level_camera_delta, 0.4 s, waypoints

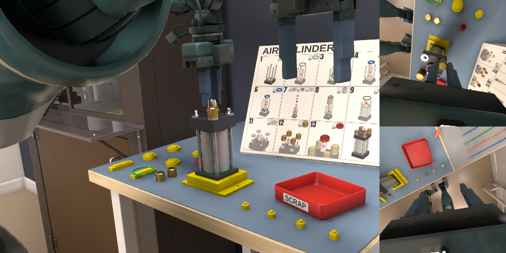R 160 60 530, 1 100 0, 48 -1 -88, 82. L 35 136 826, 0 100 0, 69 0 72, 20. Base. Camera 310, -2 22 97, 100 8 0

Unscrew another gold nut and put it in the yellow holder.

R500500500 L500499500501395499480
